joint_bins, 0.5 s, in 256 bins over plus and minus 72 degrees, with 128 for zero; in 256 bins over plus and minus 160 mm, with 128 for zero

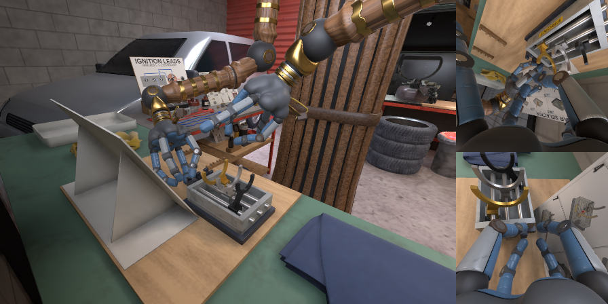R joints 44 -4 -11 81 48 -87 19, 517 -264 81, 32 69 -65, 60 -68 -42, 34, tips 0 -26 179, 27 0 179, 0 27 179, -27 1 179. L joints 22 64 -133 112 8 -44 37, 423 -153 206, 24 -55 -80, 16 83 -53, 16, tips 0 18 179, 146 0 158, 0 -18 179, -146 0 157. Torso joints 651. Base. Camera 876 114 395, -77 -48 -42, -54 84 3

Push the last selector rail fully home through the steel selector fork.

131 130 134 133 127 117 126 45 128 128 128 128 128 128 128 128 128 128 128 127 128 128 128 128 128 128 128 21 128 128 128 128 128 128 128 128 128 128 128 128 128 128 128 128
